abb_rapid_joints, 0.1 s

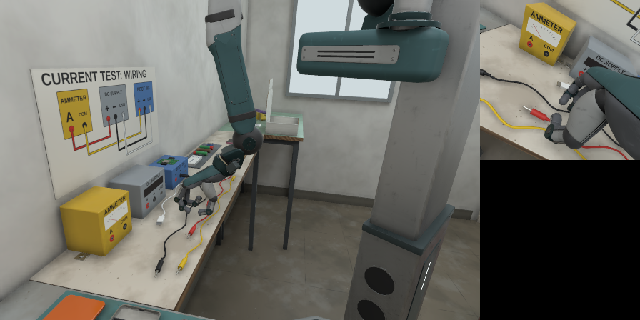R joints -52 83 113 -55 24, 293 340 36, -14 22 -96, 84 54 0, 10, tips 18 30 106, 17 65 108, 6 43 75. Torso joints 916. Base. Camera -238 698 412, 68 -65 -33, -68 -73 4
MoveAbsJ [-51.7,82.9,112.9,-55.4,24.4], vmax, fine, tool0;
g_MoveTo 9.6;
Set_thumb [17.7,29.5,106.5];
Set_index [17.5,65.0,107.6];
Set_middle [6.5,43.4,74.5];
Set_torso [916.0];
Set_base [0.0,0.0,0.0];

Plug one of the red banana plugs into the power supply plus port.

MoveAbsJ [-52.3,83.8,111.5,-55.1,24.8], vmax, fine, tool0;
g_MoveTo 10.2;
Set_thumb [17.8,29.5,106.5];
Set_index [17.6,64.5,107.3];
Set_middle [6.5,43.5,74.8];
